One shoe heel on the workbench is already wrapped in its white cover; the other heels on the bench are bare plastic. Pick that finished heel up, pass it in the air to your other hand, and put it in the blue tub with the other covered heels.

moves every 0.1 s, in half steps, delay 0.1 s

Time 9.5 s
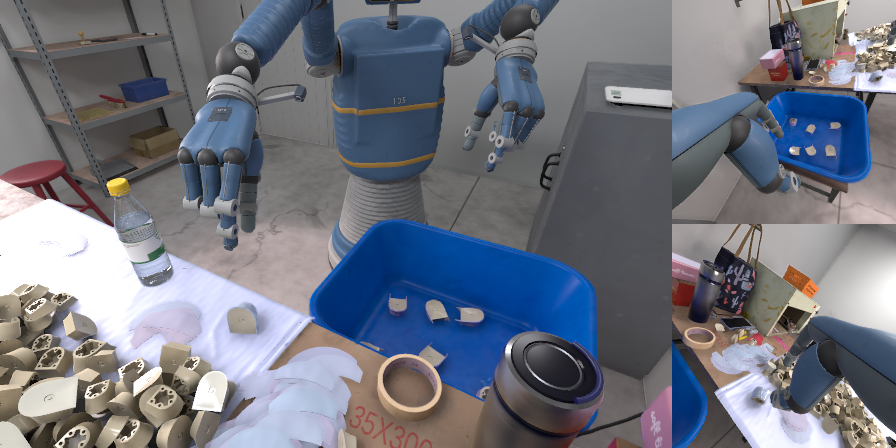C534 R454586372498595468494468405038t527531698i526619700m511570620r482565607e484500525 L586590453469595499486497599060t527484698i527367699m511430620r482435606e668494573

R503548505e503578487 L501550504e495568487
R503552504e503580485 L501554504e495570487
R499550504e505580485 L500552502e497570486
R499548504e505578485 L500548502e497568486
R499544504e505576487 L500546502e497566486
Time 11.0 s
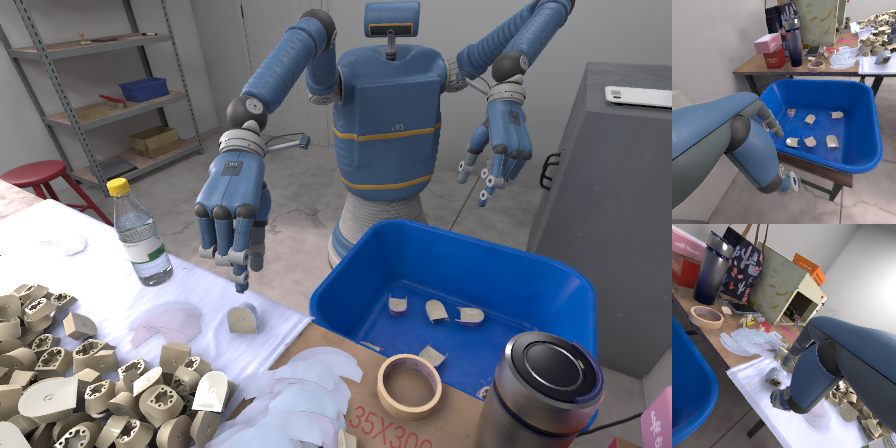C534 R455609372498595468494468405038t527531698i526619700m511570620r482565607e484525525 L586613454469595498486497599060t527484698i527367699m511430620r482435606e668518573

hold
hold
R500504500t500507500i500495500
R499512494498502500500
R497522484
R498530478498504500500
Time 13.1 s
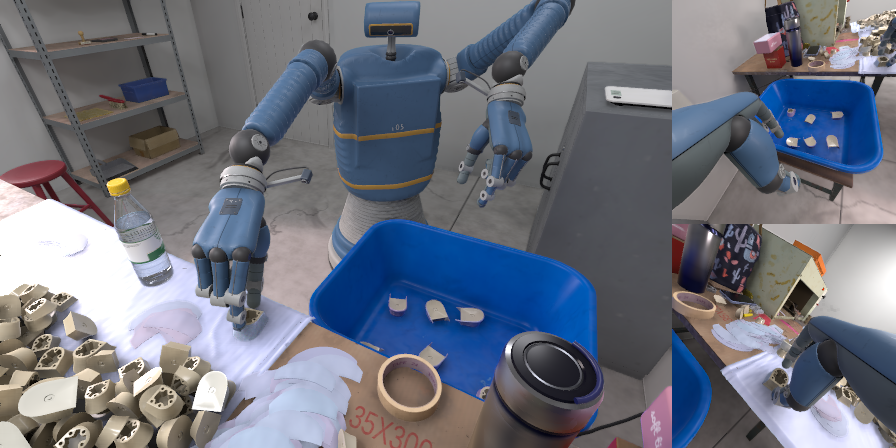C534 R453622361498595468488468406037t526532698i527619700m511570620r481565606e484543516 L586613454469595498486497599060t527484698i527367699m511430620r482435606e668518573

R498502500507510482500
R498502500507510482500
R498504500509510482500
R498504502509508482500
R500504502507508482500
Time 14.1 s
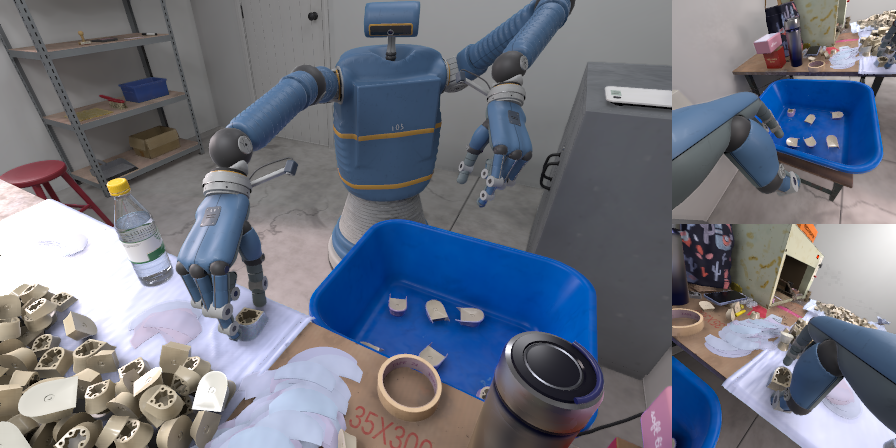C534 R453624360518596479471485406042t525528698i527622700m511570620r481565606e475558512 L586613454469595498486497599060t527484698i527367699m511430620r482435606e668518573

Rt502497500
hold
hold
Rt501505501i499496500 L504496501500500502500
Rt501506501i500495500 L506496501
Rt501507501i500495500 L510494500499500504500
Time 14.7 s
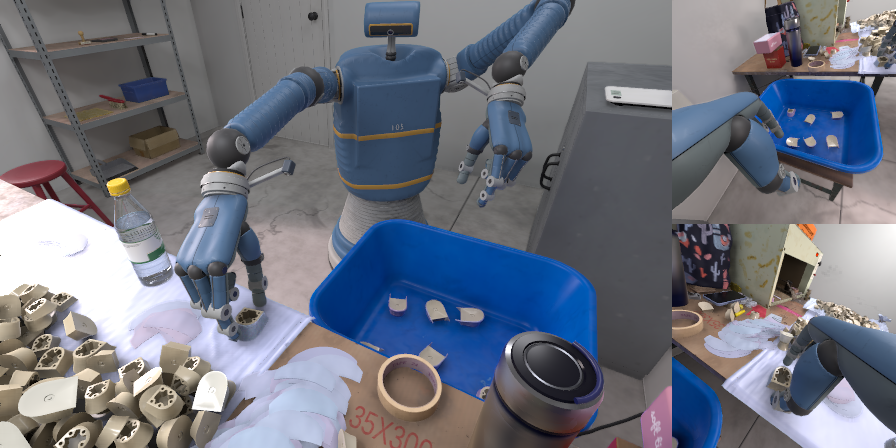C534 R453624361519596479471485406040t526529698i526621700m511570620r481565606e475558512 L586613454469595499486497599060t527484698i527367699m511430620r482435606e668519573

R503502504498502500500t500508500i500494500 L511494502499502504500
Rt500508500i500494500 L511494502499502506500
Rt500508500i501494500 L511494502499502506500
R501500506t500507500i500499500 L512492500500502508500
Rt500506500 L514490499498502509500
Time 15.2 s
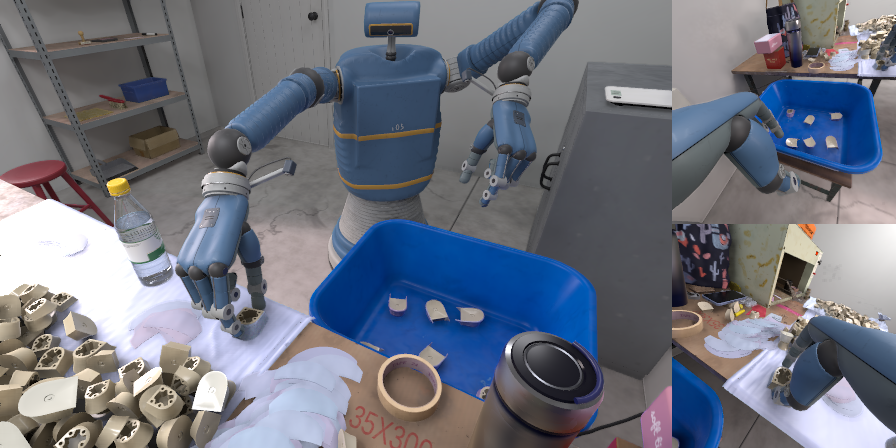C534 R453624360519596479470486406026t527540698i527613700m511570620r481565606e475558512 L588613453466594499487497599060t527484698i527367699m511430620r482435606e672521574

Rt500505499i500494499m500500499r500500499 L516490501498502509500
Rt500508498i501488498m500500495r500500495 L518492500498502511500
Rt501512497i502483497m500499495 L520492500500502510500
R502498508t501513497i502485497m500499495r500500495 L522490500500502512500
R502488508t501515497i502485497m500500495r500500495 L522488500498502513500
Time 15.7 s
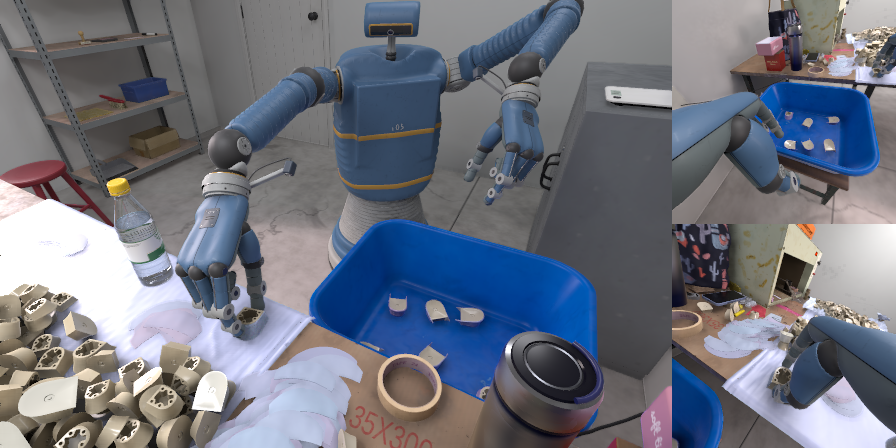C534 R453625360518596479470485406023t527541698i527612700m511569615r481565602e475558512 L590611453459591499489497599060t527484698i527367699m511430620r482435606e679525575

R500474510498498500500m500500495 L522488500498502513500
R503456514m500500495r500501496 L524490499498502513500
R510440520496494499500m500500495r500501496 L524490499499502515500
R527438531493490495500e519454512 L526488499499504515500
R548446543489482494500m500500495r500501496 L526490499499504515500
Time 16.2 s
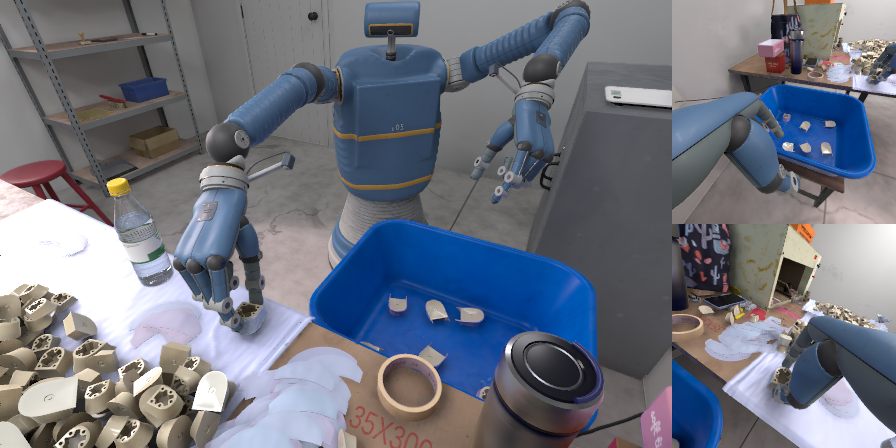C534 R454619361519596478472484405023t527541698i527611700m511570607r481566595e477550514 L594609452451587499491496600060t527484698i527367699m511430620r482435606e687531577

R570462555486476491500 L526490497499504515500
R591476565483468487500m500501497r500502497 L524490497499502515500
R603486573483464485500m500502498r500502498e468416541 L524488499499502515500
R609490576483462485500 L524490499497502513500
R613490575482460483500 L524488499497502513500
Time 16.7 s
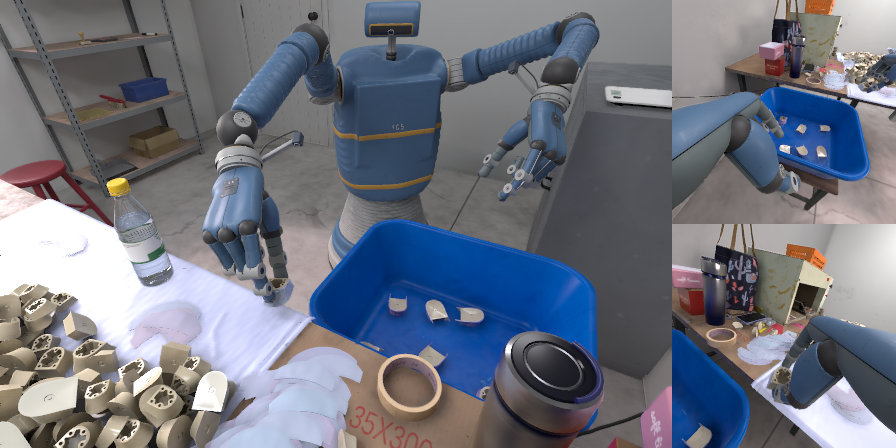C534 R470613372530591471488474404024t527541698i527611700m511571602r481568591e475526524 L599607451443582500494496600060t527484698i527367699m511430620r482435606e695540578

R613490575482460483500e428474525 L526492497497502513500
R613490573482458481500e430492516 L524490497499502515500
R613490573482458481500e440506506 L524490497499502515500
R612490571482458481500e451518498 L524488499499502515500
R612490571482458481500e462526491 L526490499499502515500
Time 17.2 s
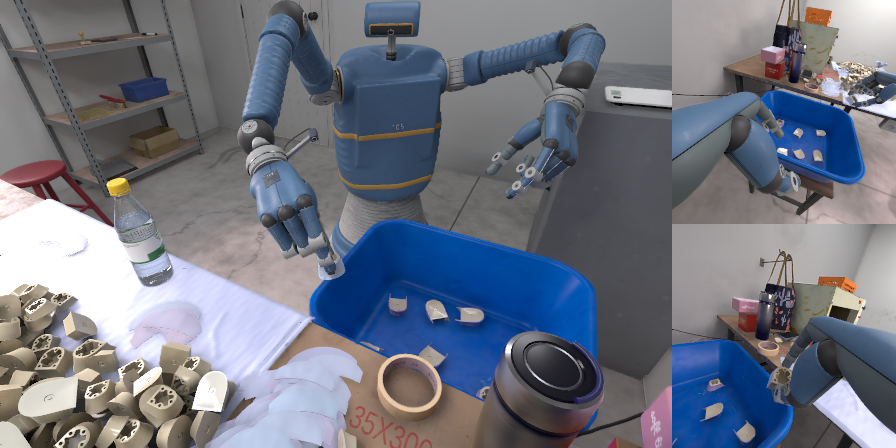C534 R495612387547583469511460409024t527541698i527611700m511571602r481568590e461519532 L603605450436577500496497600060t527484698i527367699m511430620r482435606e701548580

R612490571480458482500e470534484 L524490499499502515500
R610492571480458482500e479540478 L526490497499502515500
R612494571480458482500e486544472 L524490497499504515500
R610494570482458481500e496550468 L524490499499504515500
R612494569482458481500e503554463 L524490497499502515500
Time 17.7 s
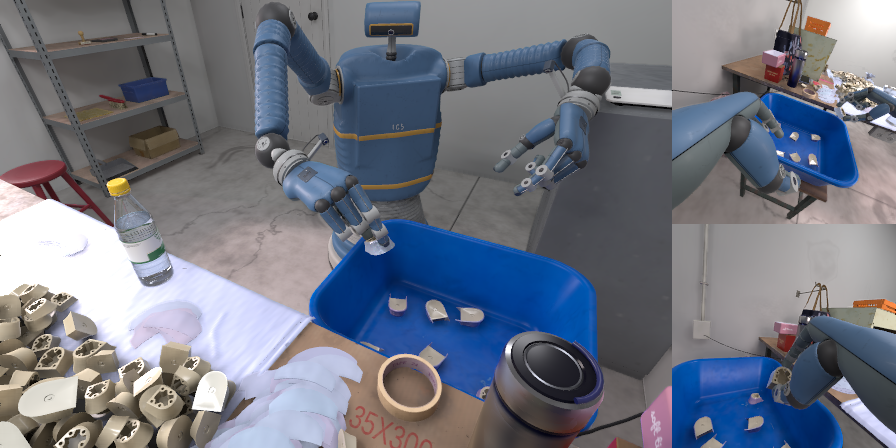C534 R520610401563573473530445422024t527541698i527611700m511571602r481568590e455522531 L608603449429570501498497600060t527484698i527367699m511430620r482435606e705556581

R612494567482458483500e512558461 L524490499497502515500
R612496569480458484500e520562457 L522490500499502515500
R612494567480458484500e528564456 L524490499498502513500
R612496567480458482500e536568454 L522490500498502513500
R614494567480458482500e543570452 L520490498498502513500
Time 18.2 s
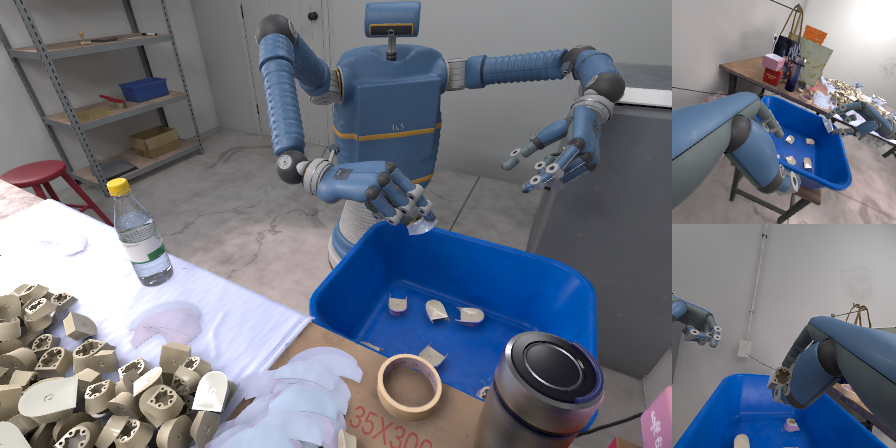C534 R544608416577562483543431442024t527541698i527611700m511571602r481568590e457530526 L612601448422563502501498600060t527484698i527367699m511430620r482435606e708564582

R614496567482460481500e551574451 L518490498498502513500
R614496567482460483500e560574453 L518492498498502511500
R614496567482460483500e566576454 L516492499498504511500e497550486
R614496567480460484500e572580455 L516494499500502508500e495552487
R616496566480460484500e581584457 L514492499500502508500e495550485
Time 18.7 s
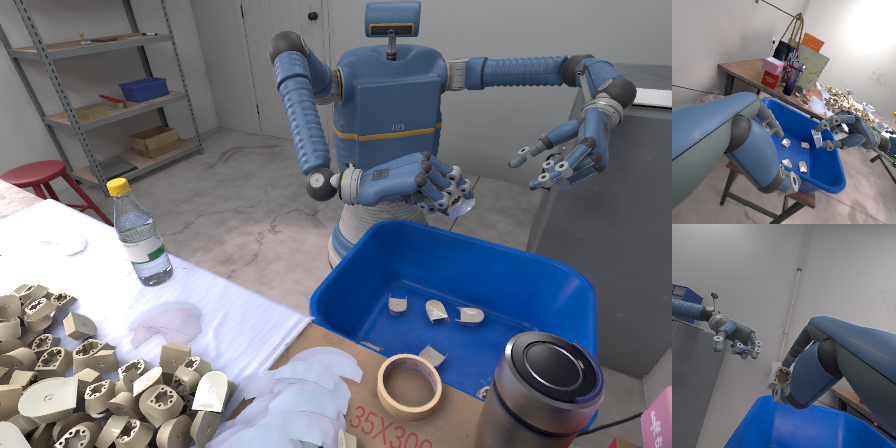C534 R569607430586552498548419466024t527541698i527611700m511571602r481568590e467540518 L616600448418557502503500600060t527484698i527367699m511430620r482435606e709570582

R485498495502506502500e501510496 L501506504502500498500
Re477488507
R423494463512524508500
hold
R500502500 L502498502
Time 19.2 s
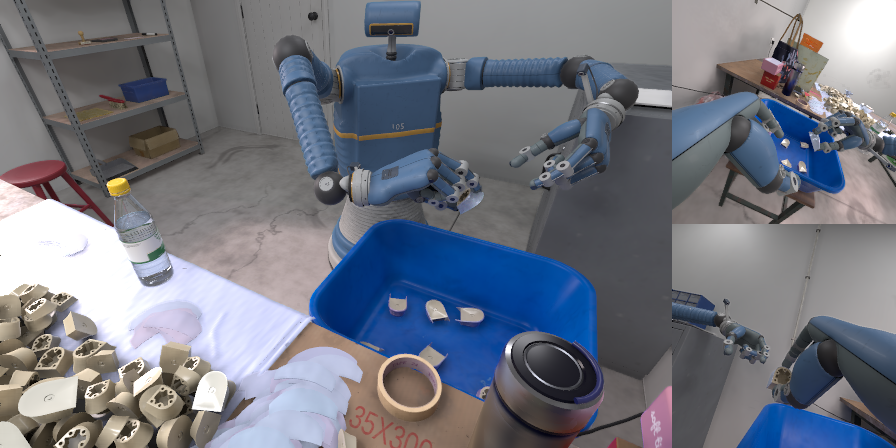C534 R569606431586551499548418467024t527541698i527611700m511571602r481568590e467539519 L616600448418557503503500600060t527484698i527367699m511430620r482435606e709570582

L500496502
R495492505500498498500 L488488500
R496486509496494493500 L477482497502500498500
R496480511496488489500 L461474490503500495500
R497478513492484483500 L448466484505502493500
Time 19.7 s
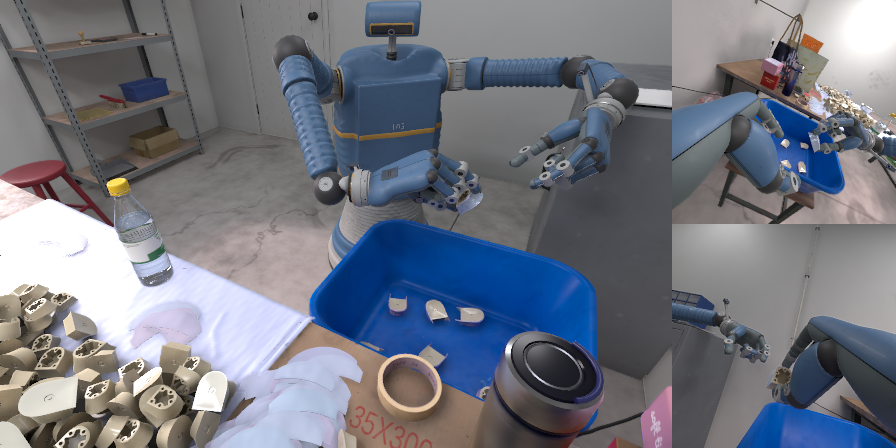C534 R569605431587550500547418469024t527541698i527611700m511571602r481568590e466541518 L614599447418557503503499600060t527484698i527367699m511430620r482435606e708568580

R497472517492480479500 L435458481505502493500
R498468521491478475500 L428452478504502491500
R499466523490476473500 L424450477504500491500
R500466522492476473500 L424448477504500491500
R500468520493476475500 L428452478504500491500
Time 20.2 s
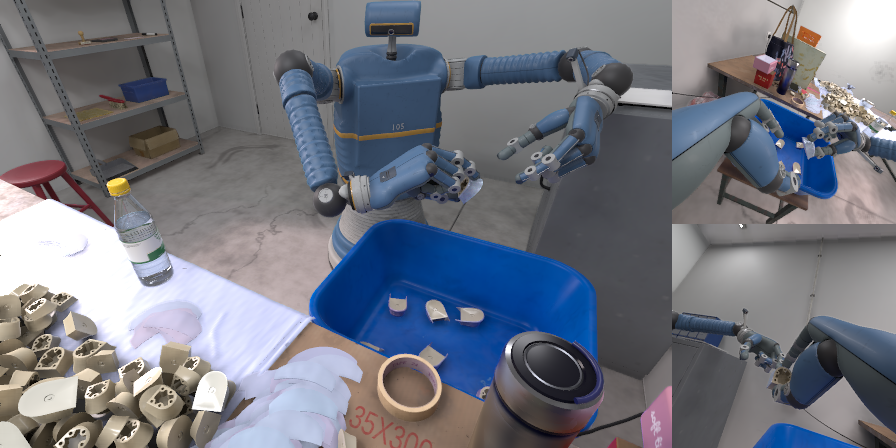C534 R569599435592537510538410481024t527541698i527611700m511571602r481568590e467552514 L601591442421561507504495600060t527484698i527367699m511430620r482435606e696559571

R500472518494478479500 L435458481505500493500e430464455
R501476516494482481500 L448466484503500493500
R501480514495488485500 L459472490
L476480495
L490488500
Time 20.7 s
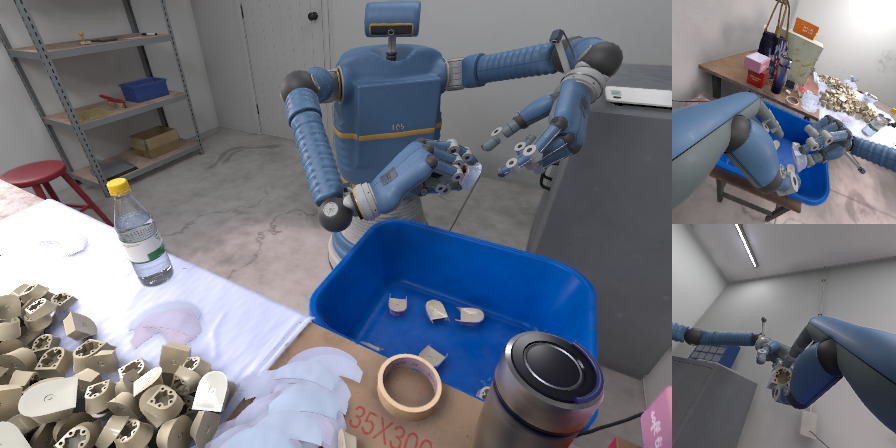C534 R569594438594525521528404490024t527541698i527611700m511571602r481568590e471561511 L589584438425565509505491600060t527484698i527367699m511430620r482435606e686552565

R503494505500498498500
R503496504
hold
L500496502500500500500
hold
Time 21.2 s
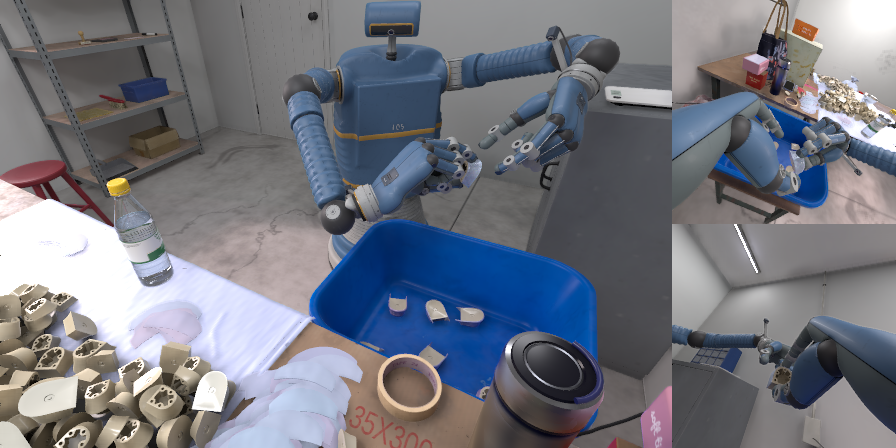C534 R570594439594524523526404490024t527541698i527611700m511571602r481568590e472563511 L589583438424565509504492600060t527484698i527367699m511430620r482435606e686551565

hold
hold
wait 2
R501492506
hold
hold
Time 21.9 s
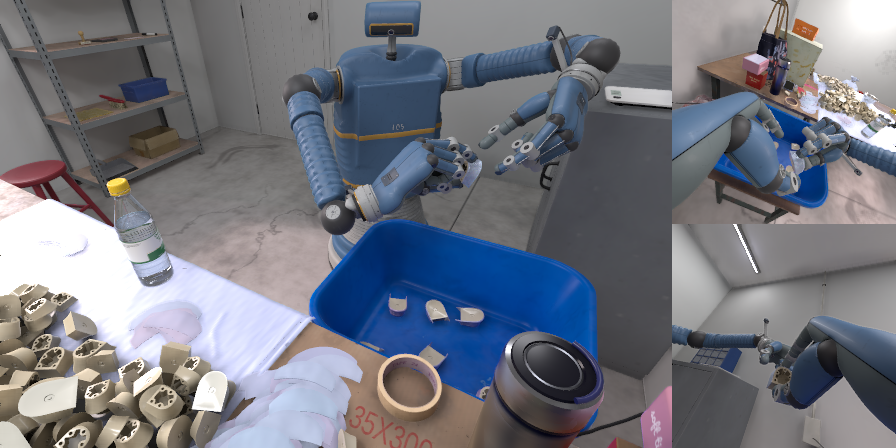C534 R570593439595524523526404490024t527541698i527611700m511571602r481568590e471562511 L588583438425565509504491600060t527484698i527367699m511430620r482435606e686551565

hold
hold
L491508504t500495500i500506500
L477518507
L463532508t500495500
L455538507500500502500t500496500i500505500
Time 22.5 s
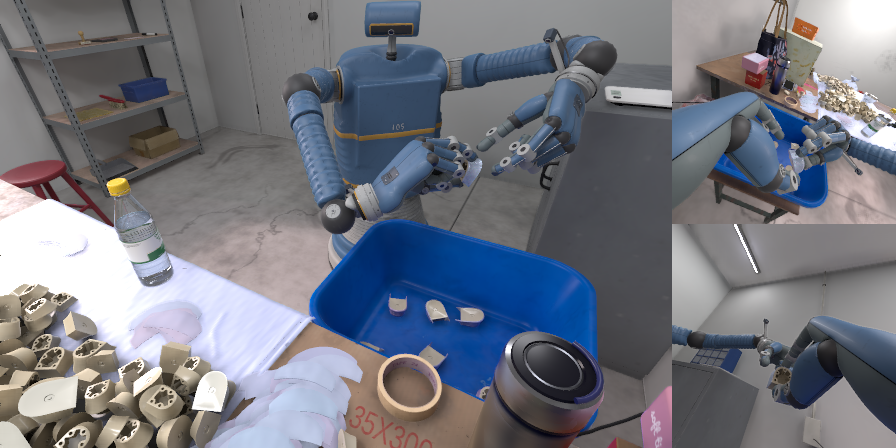C534 R570593439595524523526404490024t527541698i527611700m511571602r481568590e471562511 L586586438425565509504491600053t527480698i527372699m511430620r482435606e685552565

L456536507t499496500i499505500
L461530508t499496500
L475518505t500496500i500504500
L485508505t500496500i500505500
Lt500496500
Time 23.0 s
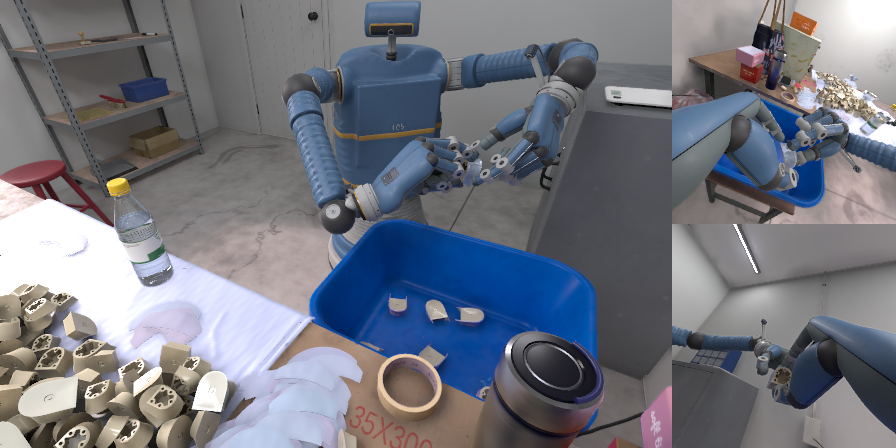C534 R570593439595524523526404490024t527541698i527611700m511571602r481568590e471562511 L578592439424564509504491600044t526474698i527379699m511430620r482435606e684554563

Lt500495500i500504500
L499498504t500494500i500504500
L499500504t500493500i500504500
L497500505t500493500i500504500
Lt500493500i500504500
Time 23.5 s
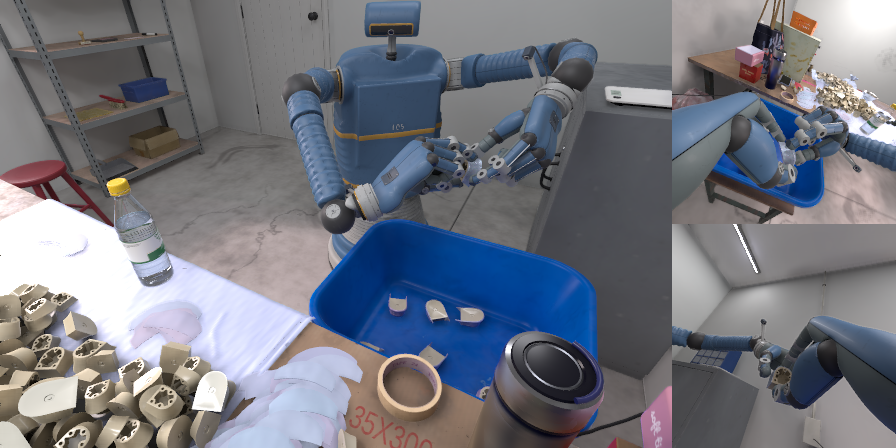C534 R570593439595524523526404490024t527541698i527611700m511571602r481568590e471562511 L578593439424564509504491600032t526465698i527384700m511430620r482435606e684554563

L498498502t500493500i500504500
L498498502t500499500i500504500
R501496506 L498498502i500504500
Li500504500
Li500504500
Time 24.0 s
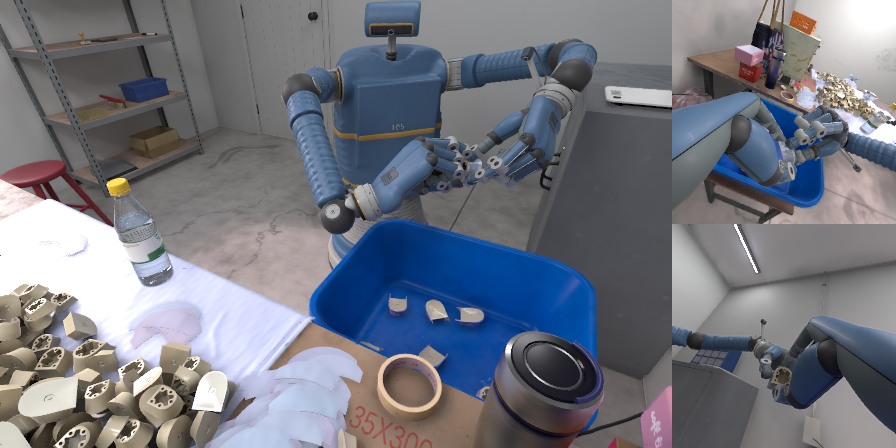C534 R569593439595524522526404490024t526541698i527611700m511571602r481568590e471562511 L577593439424564509504491600028t526463698i527389700m511430620r482435606e684554563

Li500504500
Li500501500
Lt501493499i501504499m500500499r500500499
Rt501507499i501493499 Lt501488498i501509498m500500495r500500495
Rt501500500i500499500 Lt501484497i501513497m500501495
Rt500499500i500502500 Lm500501495r500500495
Rt500498500i500503500 Li502513497m500500495r500500495
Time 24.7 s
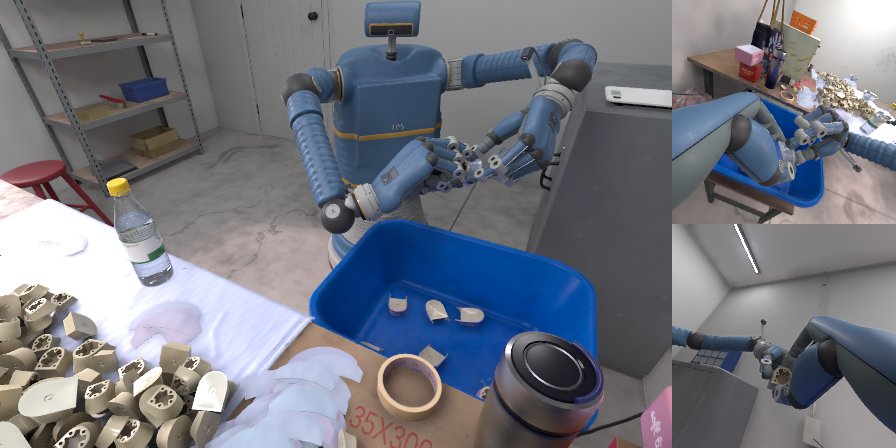C534 R569593439595524522526404490027t526539699i527612700m511571602r481568590e471562511 L577593439424564509504491600024t526461698i528392699m511431615r482435601e684554563

Rt500497500i499504500 Lm500500495
Rt500490500i499507500m500499504r500499504 Lt502486497m500500495r500499496
Rt501489500m500499509r500498508 Lm500500495r500499496
Rt501493500m500500509r500498508
Rm500500510r500499509 Lm500500495r500499496
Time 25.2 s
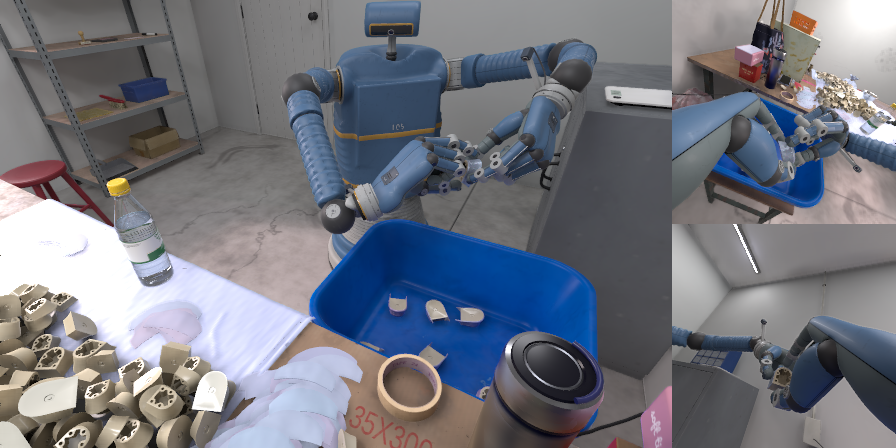C534 R570593439595524523526404490040t526529698i526620700m511570610r481566598e471562511 L577593439424564509504491600024t526461698i528391700m511430607r482434594e684554563

Rm500500509r500498508
Rm500500504 Lm500499497r500498497
Rm499500503r500499503 Lm500498498
R494494501m499500502 Lm500498498r500498498
R482492500r500500501
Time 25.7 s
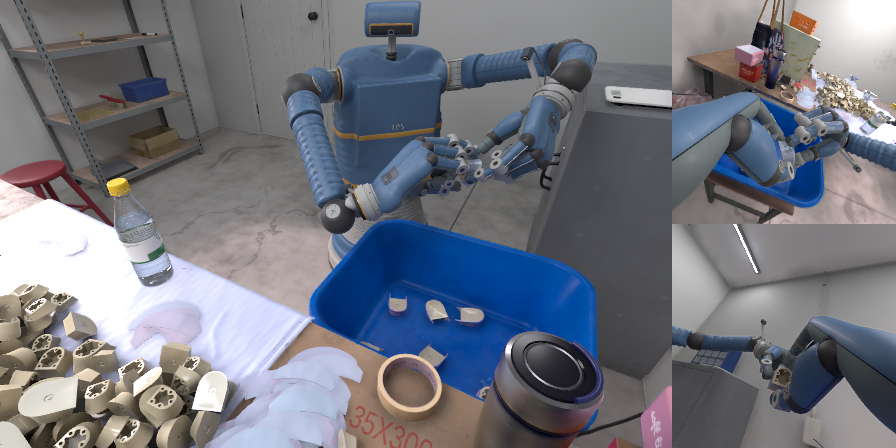C534 R569593439595524523526404490041t527529699i526621700m511570618r482564606e471562511 L577593439424564509504491600025t526461698i528391700m511429602r482432590e684554563

R462488493m500500502
R441484490
R422480485 L499504496500496498500
R402482481 L497516484501490494500
R385484478e473546495 L493534465500480490500e453470481
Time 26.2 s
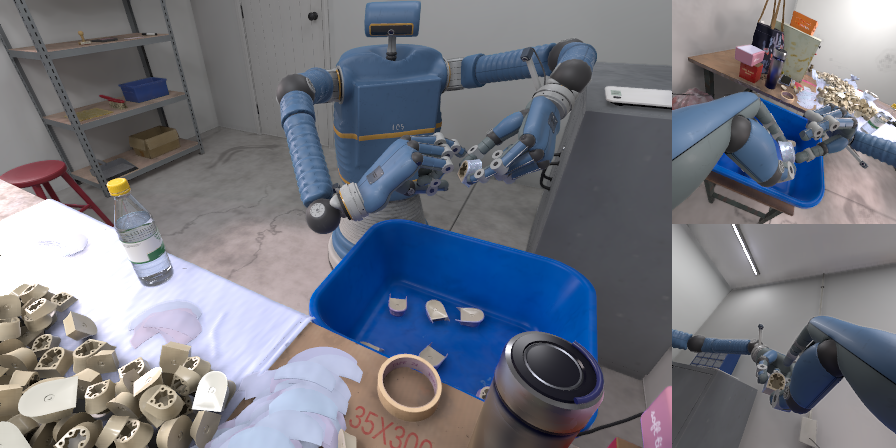C534 R557590436595524522526404490041t527529699i526621700m511570620r482564606e465563512 L577594438424565508502491600025t526461698i528391700m511428601r482431590e683553563

R374486475 L487552446501470484500e430452476
R369486476 L488566431500462478500e406440468
R369488478 L484574424499456476500e380436463
R382490481 L486574419499454474500e355438460
R403490487 L486574419498454472500e334450456
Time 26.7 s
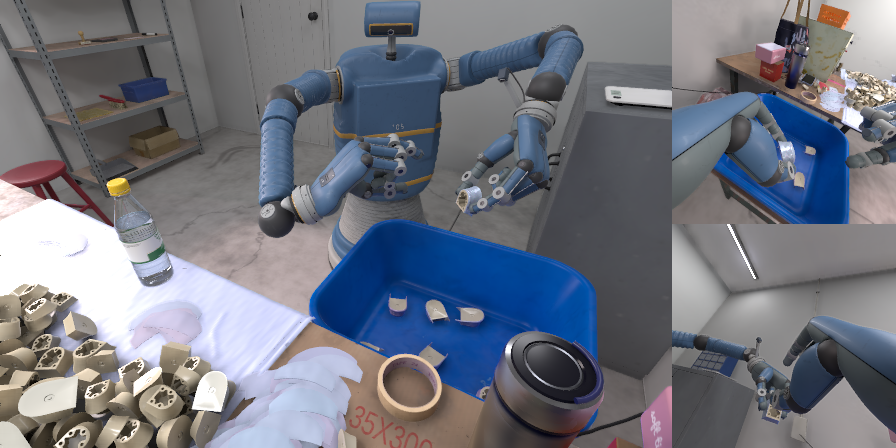C534 R530589430594524522527404491041t527529698i526621700m511570620r482564606e457572512 L574609423434574492477491597025t526461698i528391700m511428601r482431590e666541558

R434490495 L488574419498454472500e317470454
R468492502 L487574417496454472500
R491494508 L485574417496454472500
L483574416496454470500
L480578422496456472500
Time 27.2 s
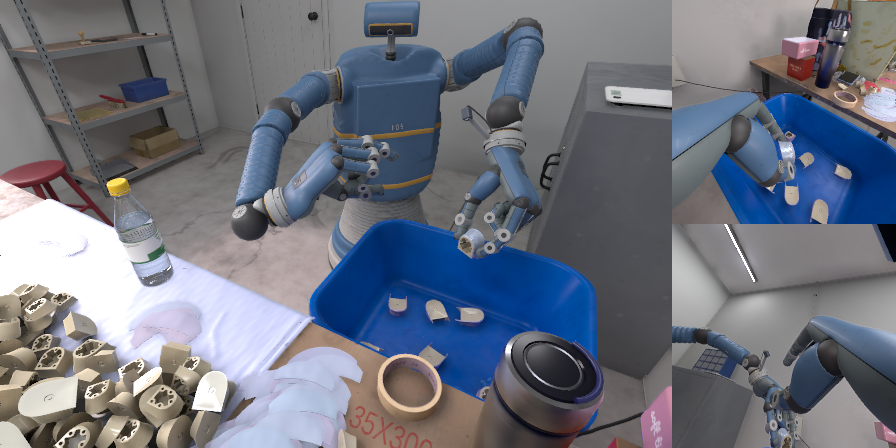C534 R521588428595524522526404490041t527529699i526621700m511570620r482564606e456577511 L573626405453585475448496585025t526461698i528391700m511428601r482431590e632540549

L481588435495462476500
L485602454494470483500
L491618475496480489500
L496622493
L500620502
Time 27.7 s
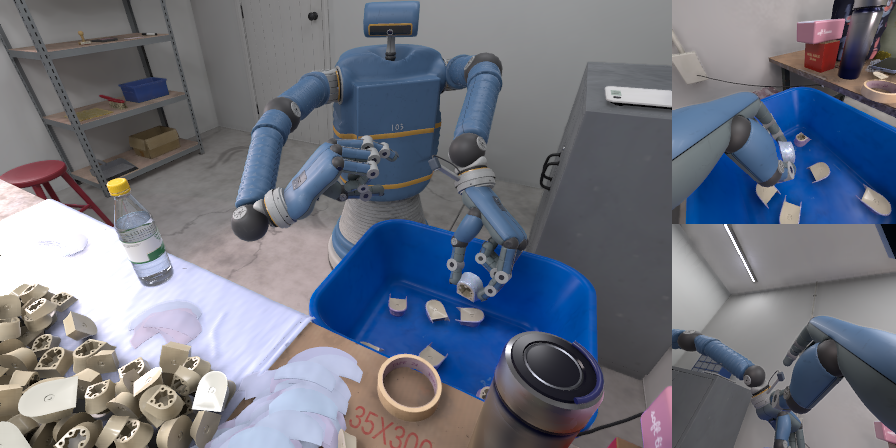C534 R521588428595524522526404490041t527529699i526621700m511570620r482564606e456577512 L571648394468589468433503574025t526461698i528391700m511428601r482431590e610563543

L501604506
L504582507
L502558508
L502538508
L502522508498500498500
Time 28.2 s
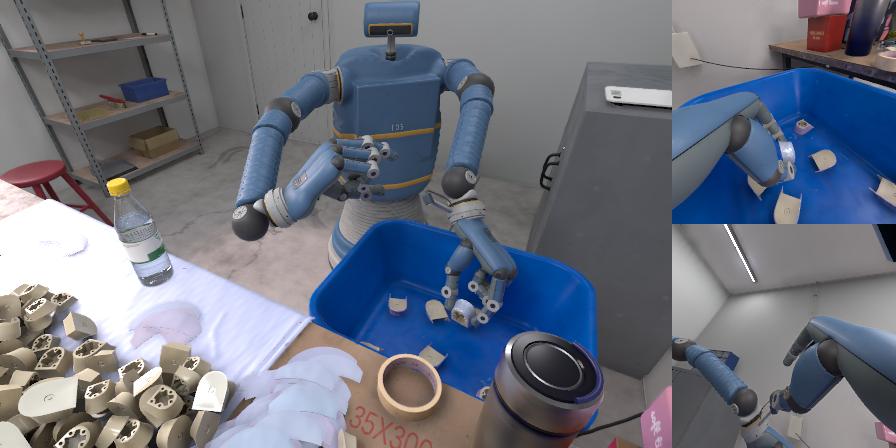C534 R521588428595524523526404490041t527529698i526621700m511570620r482564606e456577512 L571665393469589467432504574025t526461698i528391700m511428601r482431590e607574541

hold
hold
hold
hold
Lt501493499i501507499
Lt500501500i500501500
